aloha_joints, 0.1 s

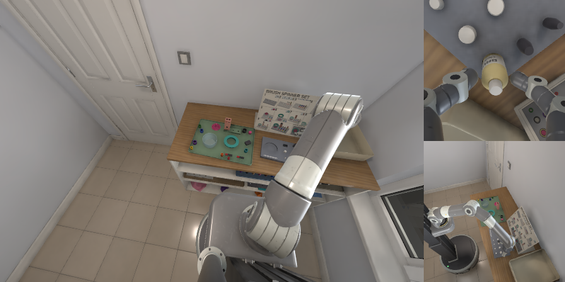R joints 26 59 -25 73 13 62 -111, 584 -427 934, 4 2 -100, 80 59 4, 41, tips 0 -33 176, 30 124 157, 0 31 178, -30 121 160. Torso joints 867. Base. Camera 11 165 1724, 56 7 -83, 13 -99 0
[0.446, 1.037, -0.430, 1.276, 0.226, 1.083, -1.929, 0.27, 0.000, -0.033, 0.176, 0.030, 0.124, 0.157, 0.000, 0.031, 0.178, -0.030, 0.121, 0.160, 0.867, 0.000, 0.000, 0.000]

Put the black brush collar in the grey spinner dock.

[0.442, 1.004, -0.437, 1.280, 0.202, 1.118, -1.932, 0.27, 0.000, -0.033, 0.176, 0.030, 0.125, 0.157, 0.000, 0.031, 0.178, -0.030, 0.125, 0.157, 0.867, 0.000, 0.000, 0.000]
